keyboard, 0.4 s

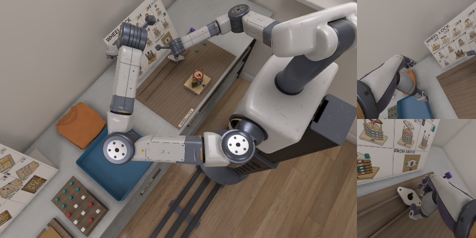R -45 995 773, 0 100 0, 3 0 100, 31, tips 15 15 111, 15 79 112, 6 44 74, -10 40 66, -21 39 59. L -223 638 479, 0 100 0, 81 0 -59, 96, tips 15 12 123, 21 -106 124, 4 -106 125, -13 -107 122, -28 -104 102. Base. Camera 1880, -3 94 33, 100 3 0

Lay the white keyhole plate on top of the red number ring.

R> a1 f5 w1 e2 z3 thumb 0 -2 -2 index 0 2 -1
